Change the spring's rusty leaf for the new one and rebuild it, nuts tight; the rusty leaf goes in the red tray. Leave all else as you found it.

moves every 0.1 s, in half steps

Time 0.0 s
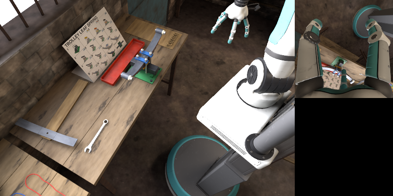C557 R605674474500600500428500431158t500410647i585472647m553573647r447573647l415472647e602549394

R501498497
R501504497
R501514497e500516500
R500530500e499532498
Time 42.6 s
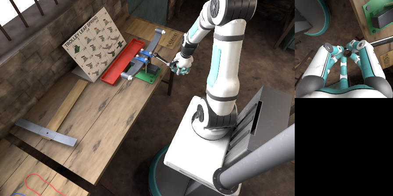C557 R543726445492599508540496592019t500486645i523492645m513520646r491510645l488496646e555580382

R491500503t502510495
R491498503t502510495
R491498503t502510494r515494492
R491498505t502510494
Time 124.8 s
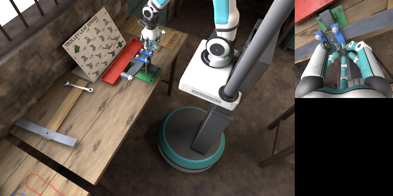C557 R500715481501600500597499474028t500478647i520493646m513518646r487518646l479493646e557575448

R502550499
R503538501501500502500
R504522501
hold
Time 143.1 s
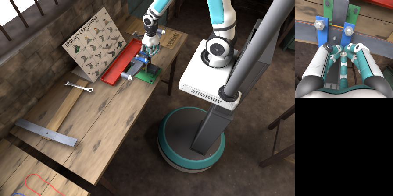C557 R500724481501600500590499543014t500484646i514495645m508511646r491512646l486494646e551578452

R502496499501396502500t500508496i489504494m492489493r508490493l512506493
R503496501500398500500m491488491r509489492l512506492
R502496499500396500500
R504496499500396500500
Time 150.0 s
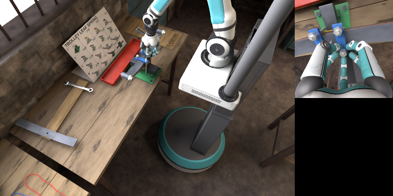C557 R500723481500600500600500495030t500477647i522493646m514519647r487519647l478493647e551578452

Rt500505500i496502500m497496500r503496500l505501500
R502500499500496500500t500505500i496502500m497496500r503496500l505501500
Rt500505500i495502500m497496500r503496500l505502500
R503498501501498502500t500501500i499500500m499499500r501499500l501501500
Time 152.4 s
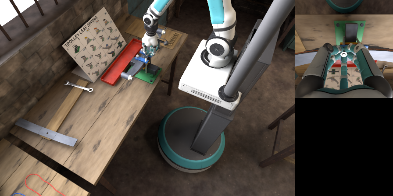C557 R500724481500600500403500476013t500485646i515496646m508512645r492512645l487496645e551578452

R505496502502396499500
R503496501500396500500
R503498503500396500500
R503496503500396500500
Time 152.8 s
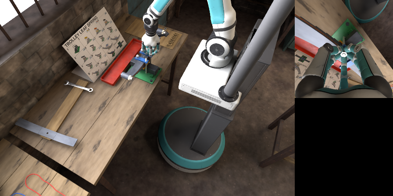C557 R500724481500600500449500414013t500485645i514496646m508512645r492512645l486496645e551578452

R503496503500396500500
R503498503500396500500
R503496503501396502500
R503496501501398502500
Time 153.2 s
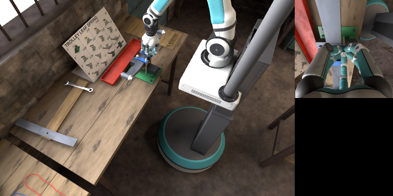C557 R500723481500600500525500403013t500485645i514496645m508512645r492512645l486496645e551578452

R503496501500404500500
R503496503500412500500
R503498501500440500500i487503492m495488493l511503494
R503496501501474502500
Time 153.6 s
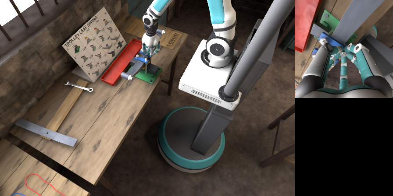C557 R500723481501600500571499430013t500485646i514496645m508512645r491512645l486495645e551578452

hold
hold
R503498501500502500500t500506497i491502495m497491495r505493496l508502496
R503498501500504500500t500502499i497501499m499497499r502498499l502501499
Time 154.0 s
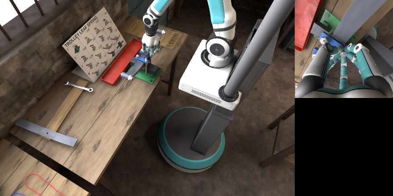C557 R500723481500600500572500430013t500485646i514496645m508512645r491512645l486495646e551578452

Rt500499500i501500500m500501500r500501500l499500500
R503498501500502500500m500501500r499500500
R503498501500504500500t500499500m501501500r499500500
R503498501500510500500i501500499r499500499l499499499
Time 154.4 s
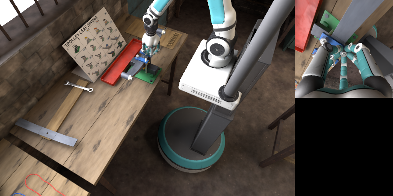C557 R500723481500600500569500428017t500483646i516495646m509514646r490513646l484495646e551578452

R503498501500546500500t500497499i503499499m502502499r498503499l497498499
R503498501500584500500t500495500i505498500m503504500r497505500l494498500
R504498501500600500500i505498501m504504501r497505501l495498501
R504500501500602500500t500496501
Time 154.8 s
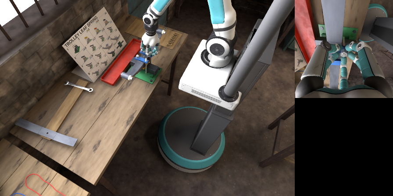C557 R500723481500600500515500401027t500478646i520494646m512517646r487518646l479493646e551578452

R502500499500602500500i502499501m502502501
R502498499500602500500
R503498501500602500500
R503498501500604500500
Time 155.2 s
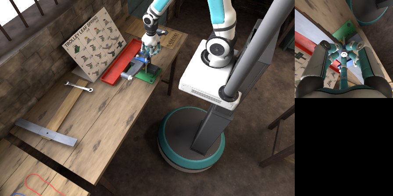C557 R500723481500600500441500420030t500477646i521493646m513518646r487518646l479493646e551578452

R503498501500604500500
R502498499500602500500
R502498499500602500500
R503498501500602500500
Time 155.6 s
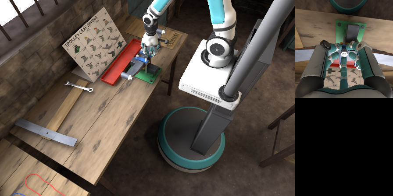C557 R500723481500600500401500485030t500477646i521493646m513518646r487518646l479493646e551578452

R504500501500602500500
R504500501500604500500
R502498499500604500500
R502498499500602500500
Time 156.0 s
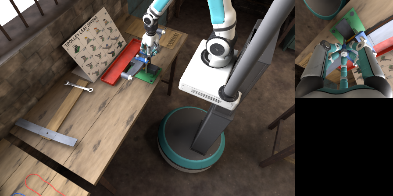C557 R500723481500600500420500560030t500477646i521493646m513518646r487518646l479493646e551578452

R503498501500602500500
R503498501500604500500
R503498501501604502500
R502498499501602502500
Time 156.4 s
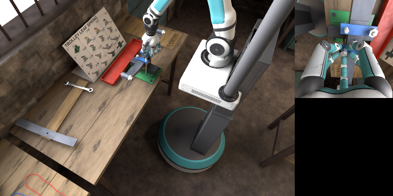C557 R500723481500600500486500599030t500477646i521493646m513518646r487518646l479493646e552578452

R504498499500602500500
R503500501500602500500
R503500501500602500500
R503498501500604500500
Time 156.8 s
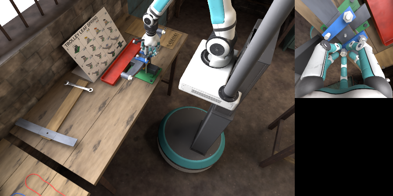C557 R500723481500600500560500580030t500477646i521493646m513518646r487518646l479493646e551578452

R503498501500604500500
R502498499500602500500
R504498499500596500500
R503498501500586500500
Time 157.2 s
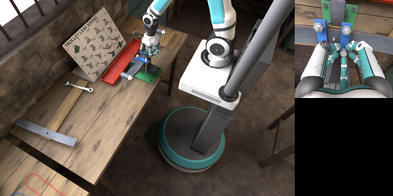C557 R500723481500600500598500518030t500477646i521493646m513518646r487518646l479493646e551578452

R503498501500560500500
R502498499500526500500
hold
hold
hold
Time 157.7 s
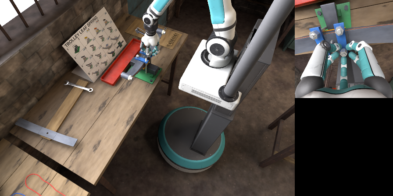C557 R500723481500600500600500499030t500477646i521493646m513518646r487518646l479493646e551578452

Rt500504500i497501500m498497500r502498500l502501500
R503500501501498502500t500505500i496501500m497496500r502497500l504501500
R503500501501496502500t500505500
R504498501500496500500t500505500i496501500m497496500r502496500l504501500
R504498501500496500500t500504500i496501500m497496500r502496500l504502500
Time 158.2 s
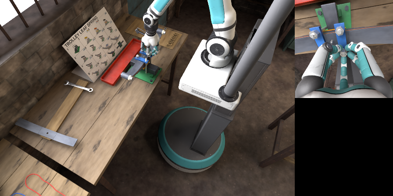C557 R500723481500600500600500501021t500482647i518494646m510515647r489516646l482494646e552578452

R503498501500496500500t500501500i496501500m498497500r502497500l504502500
Rt500503498i497501498m498497498r502498498l502501498
R504500501500490500500t500507496i493502495m495493495r504494495l508502495
R504498501500454500500t500511494i488504492m492489492r507490493l513504492
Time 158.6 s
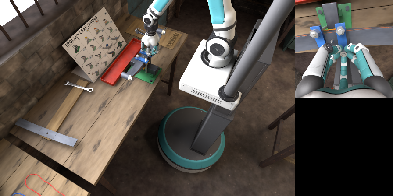C557 R500723481500600500600500505015t500484646i514495645m508512646r491512645l484495646e551578452

R502498499500416500500t500507496i493502496m496493495r504494496l508502495
R502496499500400500500t500508496i492502496m495493495r505494496l509503495
R504496501500398500500t500509495i491502495m494492494r505493495l510503494
R504496501500396500500t500510494i489502494m493490493r506492494l512503493
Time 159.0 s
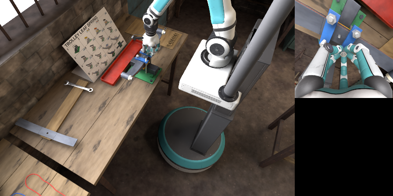C557 R500723481500600500573500568013t500484646i514496645m508511645r491512645l485495645e551578452

R504496501500396500500
R504496501500396500500r506492495
R504494501500396500500
R504494501498396501500
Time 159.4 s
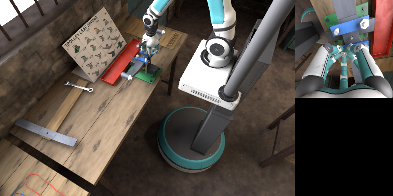C557 R500723481500600501502499600013t500484646i514496645m508511645r492512644l485495645e552577451

R504496501498398501500
R505494502500398500500
R505494502500396500500
R505494502500396500500
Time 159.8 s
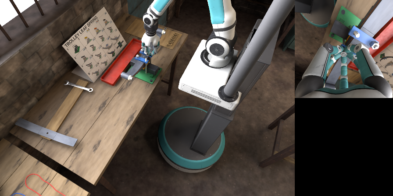C557 R500723481500600500431500572013t500484646i514496645m508511645r492512645l486495645e552577452

R505494502500396500500
R505494502500396500500
R505494502500396500500
R503498501500398500500
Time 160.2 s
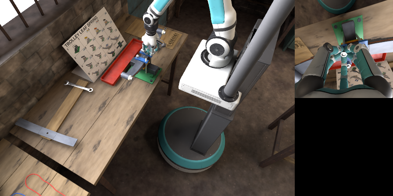C557 R500723481500600500400500501013t500485646i514496645m508511645r492512645l485496645e552577451

R503498501500398500500r504491495l512501494
R503498503500396500500
R503498501500396500500
R503498501501396502500
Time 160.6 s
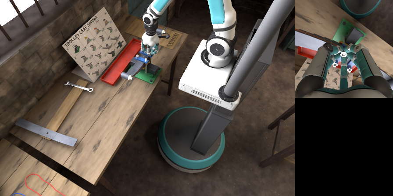C557 R500723481500600499429500430013t500485646i513496645m508511645r492512645l485495645e552577452

R503496503501396502500
R503496503500398500500
R503498501500398500500
R503498501500396500500
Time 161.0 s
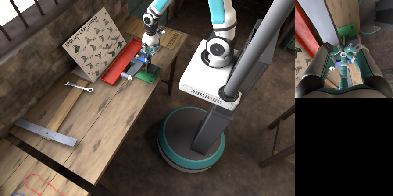C557 R500722481500600500499500400013t500485646i513496645m508511645r492512645l485495645e552577451

R503498501501396502500
R503498501501404502500
R503498501500414500500
R503498501500440500500
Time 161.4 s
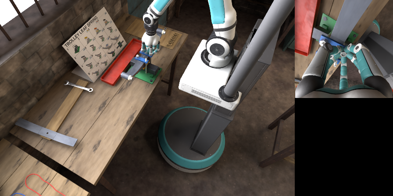C557 R500722481500600500566500425013t500484646i513496645m508511645r491511645l485495645e552577451

R503498501500474500500
hold
Rt500508497i494500497m497495497r502496498l509500496
hold
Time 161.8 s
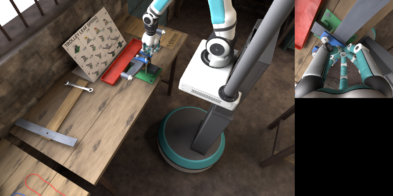C557 R500722481500600500575500433013t500484646i513496645m508511645r491512645l485495645e552577451

R503492501t500508496l509500495
R502482499i493500497l509501495
R504476499
R504476501
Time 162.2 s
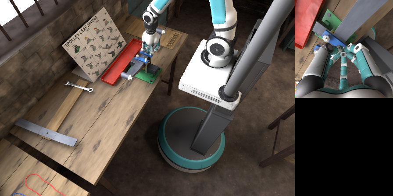C557 R500719481500600500574500433014t500484646i514496645m508511645r491512645l485495645e554576450

R503484501
R501492502
hold
hold
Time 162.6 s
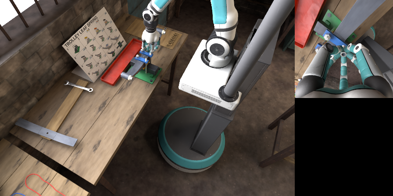C557 R500717481500600500574500433014t500484646i514496645m508511645r491512645l485495645e556576449

R504496501
R504480501
R505462509500508500500
R511452539500534500500
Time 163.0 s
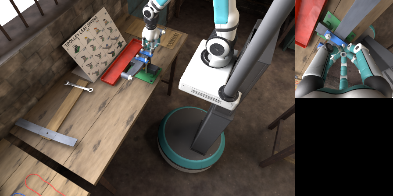C557 R501712483500600500570500429014t500484646i514496645m508511645r491512645l485495645e559574448

R521452569500562500500
R527466592500584500500t500509495i492500496m496494496r502495497l510500495
R529484604500596500500t500510494i491500495m495493495r503493496l512501493
R529496609500600500500t500511494i489501494m494491494r504492495l513501493
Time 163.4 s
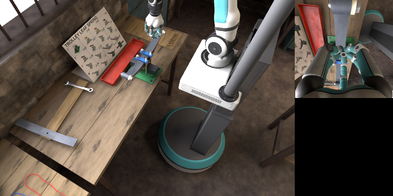C557 R506706503500600499512499401013t500485646i513496645m508511645r491512645l485495645e562574451

R529498609502600499500l514501492
R530500608501600497500
R530500608501600497500
R530500608502600499500
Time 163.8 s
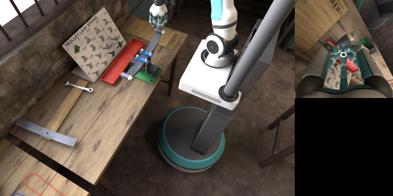C557 R513706527500600499440500420013t500485646i513496645m508511645r491512645l485495645e560578463

R530500608502600499500
R530498608502600499500
R530500608502600499500
R532506605502600499500
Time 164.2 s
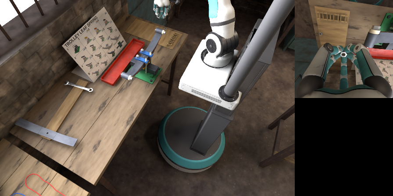C557 R519706551500600499401500484013t500485646i513496645m508511645r491512645l485495645e559584476

R530516602502598499500
R527538592502588499500
R522562577502574499500
R514586552503550501500
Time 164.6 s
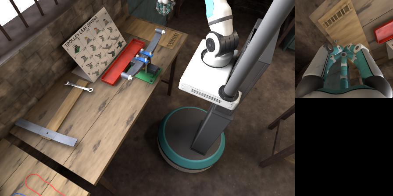C557 R525717571500600499411501545013t500485646i513496645m508511645r491512645l485495645e557596491

R508600529503530501500
R503608509
R502608499502502499500
R501606496
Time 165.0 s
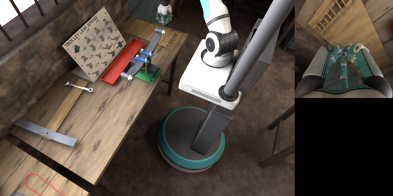C557 R525741574501600499415501553013t500485646i513496645m508511645r491512645l485495645e554609502

R501600496
R501578496
R501556496
R501538497
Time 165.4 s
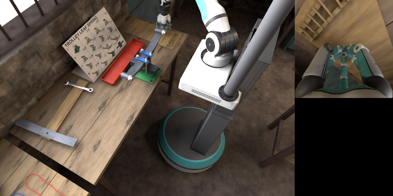C557 R525758573501600499415501552013t500485646i513496645m508511645r491512645l485495645e552620508

R501526497t500508496i493499497m498495498r501497499l509500495
R501512497
Rt500509495
Rm497495497r501496498
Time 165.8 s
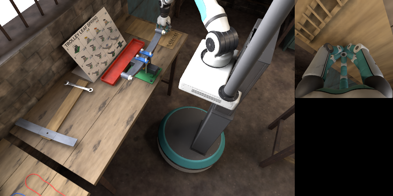C557 R525760573500600500415500552014t500485646i514495645m508511646r491512645l485495645e551623509

hold
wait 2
R499498496
hold
R501498496
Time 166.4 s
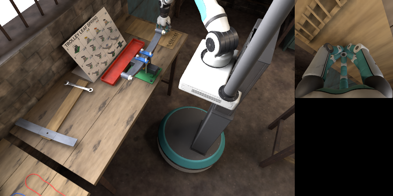C557 R525760573500600500415500552014t500485646i514495645m508511646r491512645l485495645e551623509

hold
R501496497
hold
Rt500505497i496500498m498497498r501498499l505500498
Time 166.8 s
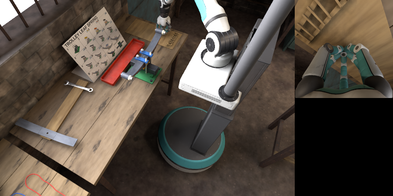C557 R525760573500600500415500552014t500485646i514495645m508511646r491512645l485495645e551623509

R499498498500502500500t500499500i499500500m500499500r500499500l501500500
R499498498500504500500i501500500m500501500r500501500l499500500
R501498497501504502500m501501500r499501500
Rt500500499i501499500m501501500l499500500
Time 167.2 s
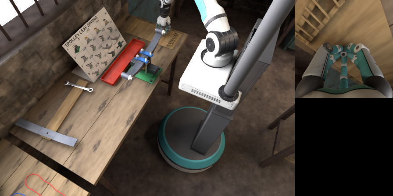C557 R525760573500600500416500554017t500483646i515495646m509513646r490513645l483495646e551623509

R501498497500502500500t500499500i501499500m501501500r499501500l499499500
Rt500495500i505498500m503504500r497504500l495498500
Rt500493500i506498500m504506500r496506500l494497500
Ri506498501m504506500r496505501l494498501
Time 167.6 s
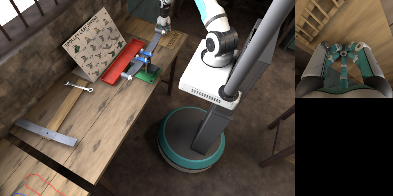C557 R525760573500600500416500555027t500477646i519493646m512516646r487517645l479493646e551623509

Rt500497500l497499501
R501492497t500502501i501500501m500500501r500500501l501500501
R501478497t500502499i497501499m498497499r501498499l503501499
R502458499t500506497i492503496m495492496r505494496l508503496
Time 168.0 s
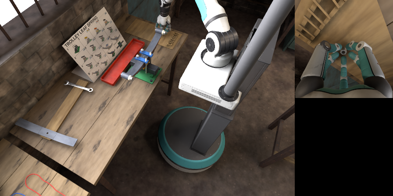C557 R525757573500600500416500555028t500478646i520493646m512517646r487518646l479493646e551621508

R502432499t500501500i499500500m500499500r501500500l501500500
R501412497t500503500i496501499m498497499r503497499l504501499
R501398496t500506498i493502497m496495497r504494497l507502497
R499394498t500499501i503499502m502503502r499501502l498500502
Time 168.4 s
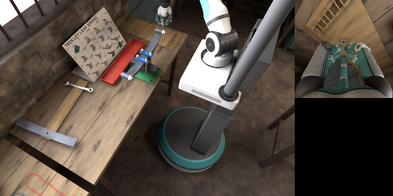C557 R525738573500600500416500555016t500483644i514495644m509512643r491513643l485495644e554610502

R499392498i505499502l496499502
R497394492500506500500i507498503m504506503r496505503
R492398475500520500500l497499501
R483406457498538501500t500499500
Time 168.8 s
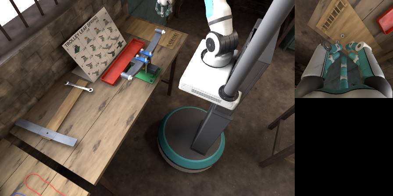C557 R523715570500600501423499564027t500479647i520493646m513518646r487517646l480493646e557597493

R474424437498558501500
R467448421499574498500
R463472411499582498500
R463488409498586501500
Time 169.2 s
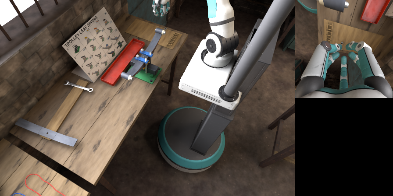C557 R516706552500600500469500595028t500478646i521493647m513518646r487518646l479493646e557587480

R461496412498586501500
R463498411498586501500
R463498411500584500500
R464496413500582500500
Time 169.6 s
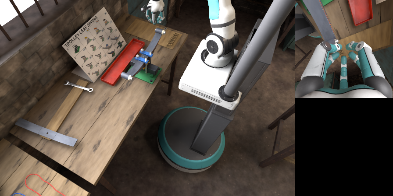C557 R507705533501600500533499594028t500478646i521493647m513518646r487518646l479493646e556582469

R465498415499582503500
R465498415499582503500
R465498415498582501500
R465498415500582500500
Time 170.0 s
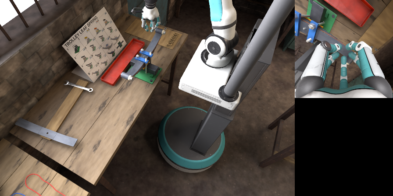C557 R498705514500600500582500557028t500478646i521493647m513518646r487518646l479493646e556578460

R465500417500582500500
R465502417498582501500
R467506416498582501500
R469520422498574501500
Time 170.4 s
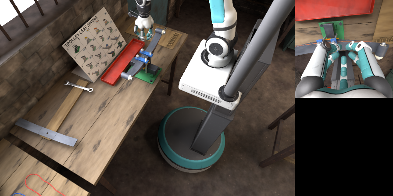C557 R490707496501600500600499499028t500478646i521493647m513518646r487518646l479493646e554577453

R474544435501564502500
R483558457501544502500
R495558480498520501500
R501550497
